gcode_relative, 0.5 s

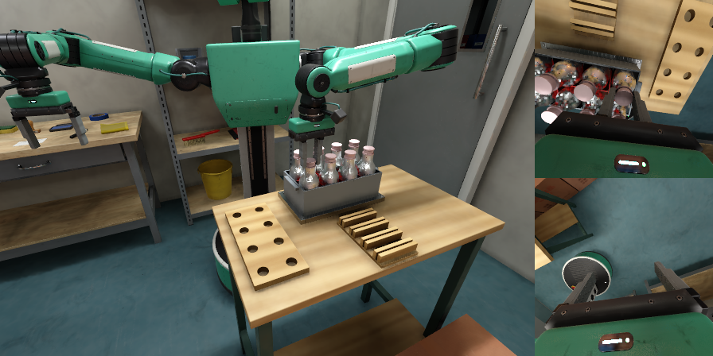R 440 -536 257, 0 0 -100, 0 -100 0, 110. L 496 115 170, 0 0 -100, 25 -97 0, 30. Base. Camera 1114 -58 466, -88 8 -48, 11 99 -4

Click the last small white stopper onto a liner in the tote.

T2 G91 G1 X-0.8 Y0.2 Z0.4 A-0.4 B0.1 C0.0 S52.5
